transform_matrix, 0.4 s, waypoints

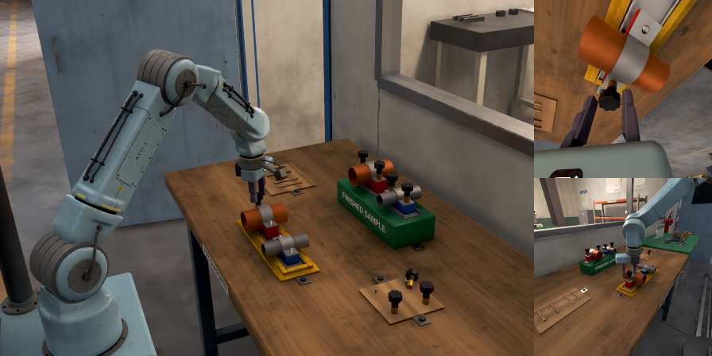R 526 278 99, 0 0 -100, -74 -68 0, 37. Base. Camera 99 -1048 774, 30 86 -41, 93 -35 -6
matrix: 0.676 -0.737 0.002 0.526 -0.737 -0.676 -0.001 0.278 0.002 -0.001 -1.000 0.099; gripper: 0.037
base: 0.000 0.000 0.000

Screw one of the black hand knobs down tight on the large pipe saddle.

matrix: 0.999 -0.047 0.000 0.538 -0.047 -0.999 0.002 0.275 0.000 -0.002 -1.000 0.098
